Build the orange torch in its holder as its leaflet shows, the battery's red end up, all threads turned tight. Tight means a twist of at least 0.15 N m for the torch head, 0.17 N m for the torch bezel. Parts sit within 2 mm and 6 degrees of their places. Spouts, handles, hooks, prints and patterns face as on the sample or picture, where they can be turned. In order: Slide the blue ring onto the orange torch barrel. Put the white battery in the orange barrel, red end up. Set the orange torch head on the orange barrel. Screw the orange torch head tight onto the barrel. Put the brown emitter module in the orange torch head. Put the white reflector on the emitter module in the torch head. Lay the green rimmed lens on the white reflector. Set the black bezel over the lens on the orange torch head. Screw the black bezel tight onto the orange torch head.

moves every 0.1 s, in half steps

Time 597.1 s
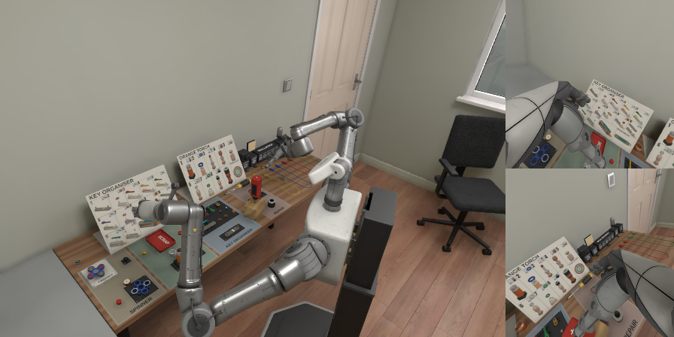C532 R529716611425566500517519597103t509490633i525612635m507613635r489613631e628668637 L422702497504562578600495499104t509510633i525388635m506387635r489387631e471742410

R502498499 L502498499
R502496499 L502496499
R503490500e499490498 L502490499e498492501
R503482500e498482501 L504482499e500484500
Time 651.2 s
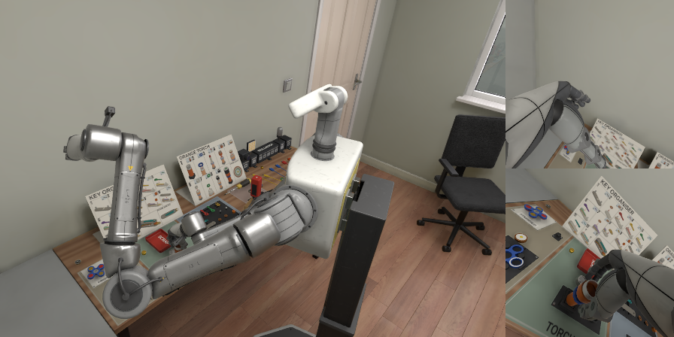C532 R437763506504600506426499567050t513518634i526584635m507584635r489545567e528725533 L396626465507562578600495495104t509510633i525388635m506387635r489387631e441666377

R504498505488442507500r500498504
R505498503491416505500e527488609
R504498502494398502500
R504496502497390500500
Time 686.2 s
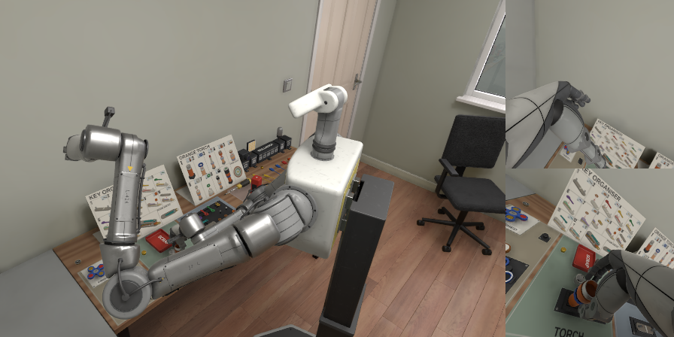C532 R437764506500600500438500579049t513518634i525584636m507583635r489544571e523721538 L396626465507562578600495495104t509510633i525388635m506387635r489387631e441665377

R502498503498408501500
R504498502498400501500e517468619
R503496500498398501500
R503498500497398500500
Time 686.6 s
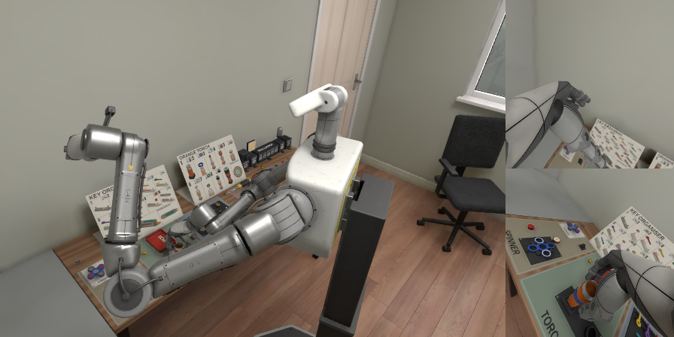C532 R437764506500600501402500518049t513518634i525584636m507583635r489544571e526715561 L396626466507562578600495495104t509510633i525388635m506387635r489387631e441665377

R503496500497398500500e489428600
R504496502497398500500
R504496505497400500500
R502496503497416500500e448394551
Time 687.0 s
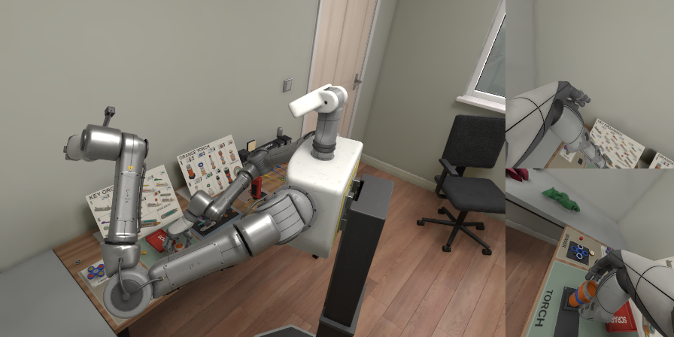C532 R437764506500600501415500448049t513518634i525584636m507583635r489544571e521698579 L396626466507562578600495495104t509510633i525388635m506387635r489387631e441666377

R501494502497438500500t500501500i500498500m500498500
R501494502497466500500t501504500i500495500m500495500
R502496503497490500500i500495500m500495500
Rt501504500i500495500m500495500
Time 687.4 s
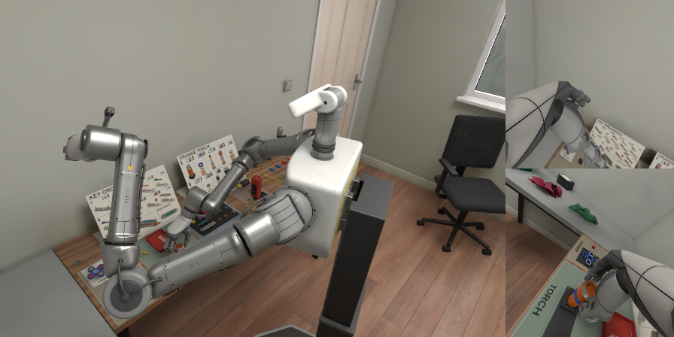C532 R437764506500600500428500431041t514521634i525579636m507578635r489544571e515686583 L395626465507562578600495495104t509510633i525388635m506387635r489387631e441666377

Rt501503500i500495500m500495500
Rt501503500i500495500m500495500
Rt501503501i500494500m499500500
R503498500500504500500t500506499i500497499m499497499r500500499
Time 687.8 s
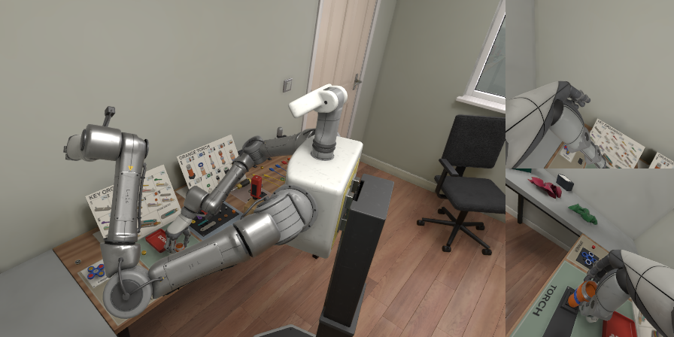C532 R437764506500600500427500431036t514523634i526575636m507576636r489544571e515686583 L396626466507562578600495495104t509510633i525388635m506387635r489387631e441666377

R503498500500516500500t501516497i499494498m500493497r500500497
R503500500500530500500t502524493i498489496m500488495
R503498500500546500500t502524493i498488497m500488496r500500497
R501498502501558502500t502526493i498487497m499486496r500500497
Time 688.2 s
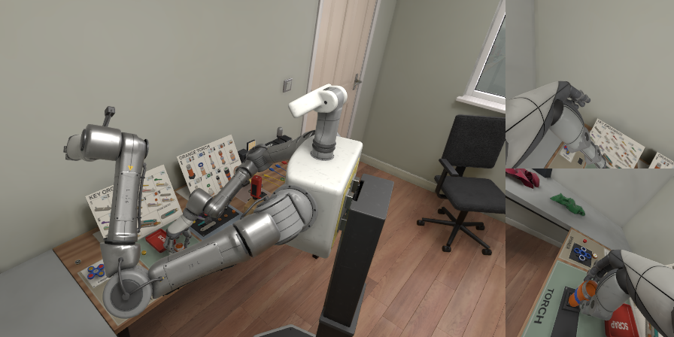C532 R437764506501600500412500452033t514525634i526574635m507575635r489544568e519694581 L396626466507562578600495495104t509510633i525388635m506387635r489387631e441666377

R500498500501562502500t502525493r500500497
R501498502501564502500t502525493r500500497e520560454
R501498504501564502500t502525493i498490497r500501497
R501498507501562502500t502525493i498492498m499484495r500501497
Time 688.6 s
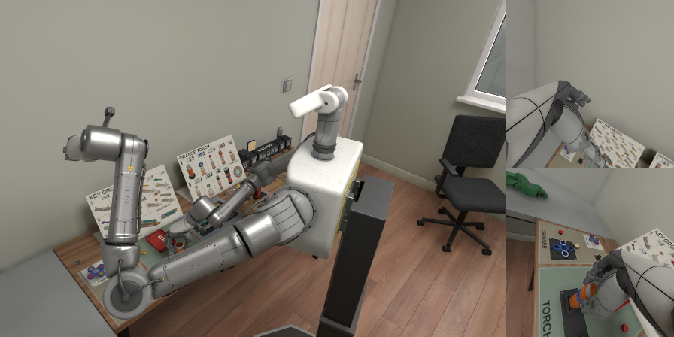C532 R437764505500600499400500495030t515526634i525568634m507576636r489544564e525708572 L396626465507562578600495495104t509510633i525388635m506387635r489387631e441666377

R504500502500480500500t502524493m499483494r500501497
Rt502524493i499496499
R504500505t501523493r500501498
Rt501522494
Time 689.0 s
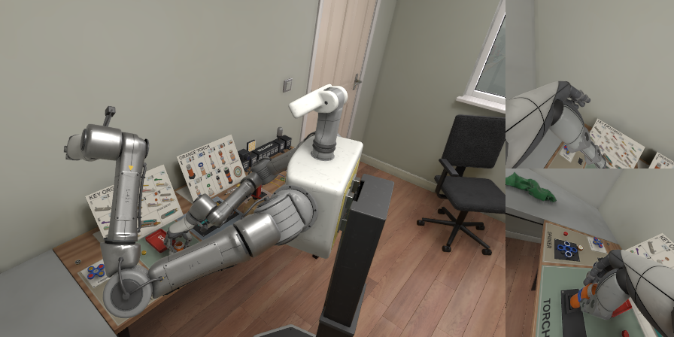C532 R437764505500600499402500481028t515528633i525568634m507576636r489546561e525706573 L396626466507562578600495495104t509510633i525388635m506387635r489387631e441666377

Rt501522494r500501499
R501500504500500500500t501526492i499493498m499481493
R502500509502506499500t501527491e494496499
R502500509502512499500t501527491m499480492e496500495
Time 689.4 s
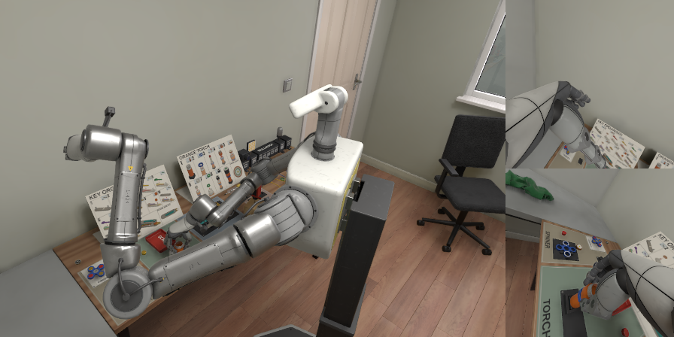C532 R437764505500600500401500485028t515528633i525568634m507576636r489546560e525707573 L396626465507562578600495495104t509510633i525388635m506387635r489387631e441666377

R502502509502514499500t501527491
R502502509500514500500t501527491
R503502508500514500500t501527491
R503502508502512499500t501528491i499495498
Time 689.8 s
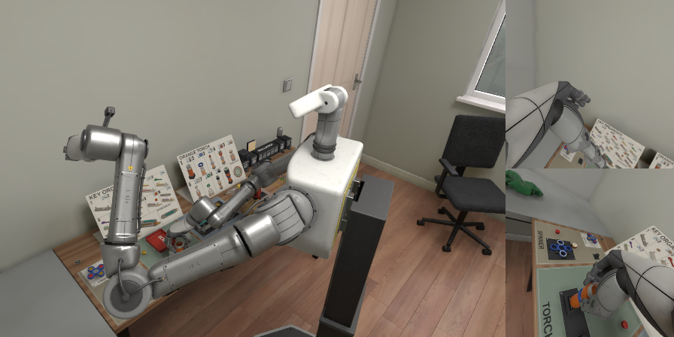C532 R437764505500600499400500495028t515528633i525567634m507577636r489546560e525709571 L396626465507562578600495495104t509510633i525388635m506387635r489387631e441666377

R503502508502510499500t500527491
R503498500500498500500t500527491m499479492
Rt500528491
Rt500528491
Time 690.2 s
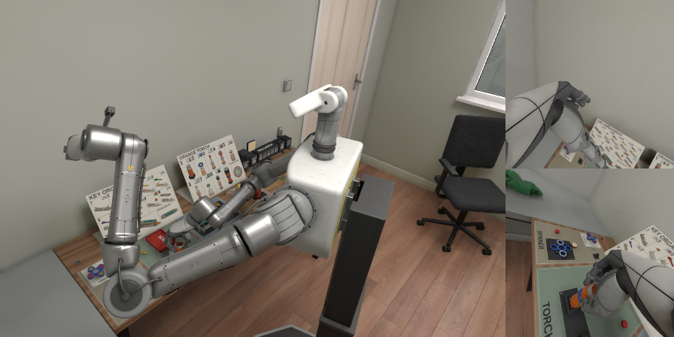C532 R437764505500600499400500494028t515528634i525567634m507577636r489546560e525709571 L396626466507562578600495495104t509510633i525388635m506387635r489387631e441666377

R502498503t500527491
Rt500527491
Rt500527491i500495499
Rt500528491 Li498500500m499513500r500505501
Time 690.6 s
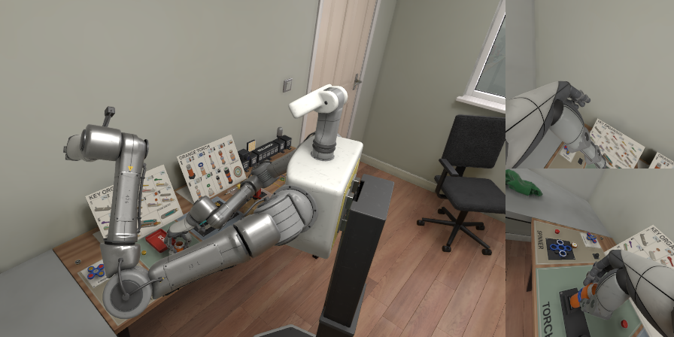C532 R437764505500600499400500494028t515528634i525567634m508577636r489546560e525709571 L396626465507562578600495495104t509510633i525388635m506388635r489387631e441666377

Rt500528491 Li495500500m498542489r499529498
Rt500528491i499496499 Li493500500m500559463r499563474
Rt500528491 Li494500500m501546449r500560447
Rt500528491 Lm502521460r506533450
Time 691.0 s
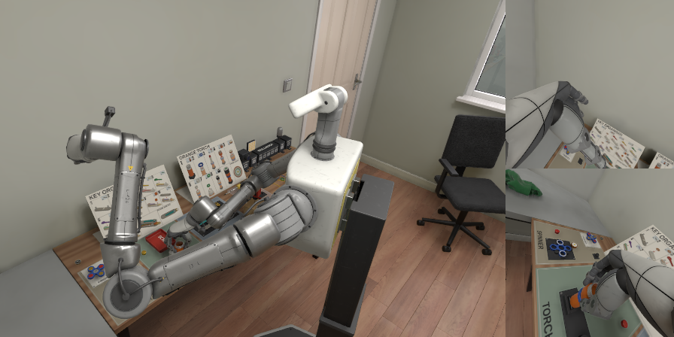C532 R437764505500600499400500494028t515528634i526567634m508577636r489546560e526709571 L396626465507562578600495495074t509510633i517388634m506451591r490455591e441666377

Rt500528491 Lr502507469
Rt499528491 Lm500501495r500501491
Rt499528491 Lr500500495
Rt499528491 Lm500500499
Rt499525492i499497499m498481493 Lt500497501i499504501
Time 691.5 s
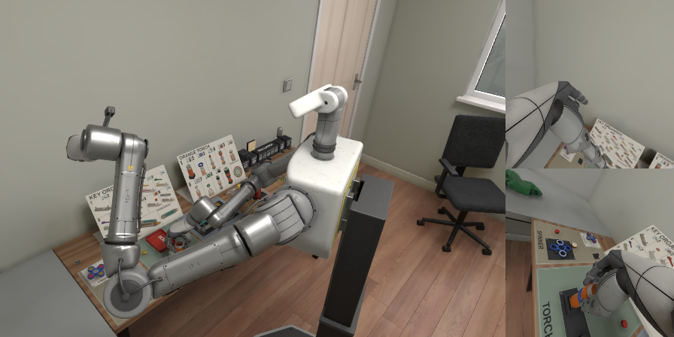C532 R437764505500600499400500494028t515528634i526567634m508577636r489546560e526709571 L396626465507562578600495495073t509510633i517388634m506453580r490457572e441666377

Rt499512497i500499499m499491497 L502504503t501494501i500509501
Rt500499500i500501500m501500500 L501514504t502491501i500511501
R501498502500500500500m501500500 L502534506497498500500t502490500i500511500
Ri500501500m500501500 L501554507497496500500t502491499i500510498
